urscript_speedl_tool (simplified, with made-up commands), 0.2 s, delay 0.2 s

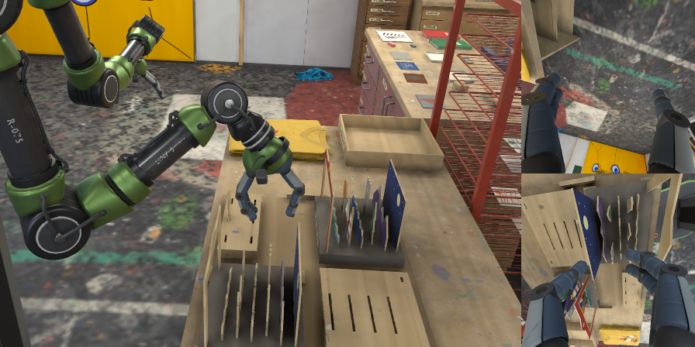R 39 561 874, 9 100 0, -99 9 5, 54, tips 0 -39 145, 12 33 146, -12 33 146. L -375 646 1666, 7 97 24, -97 11 -20, 126, tips 0 75 145, 12 -74 147, -12 -74 147. Camera 845, 2 48 88, 100 -4 0

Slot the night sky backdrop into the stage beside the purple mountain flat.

halt
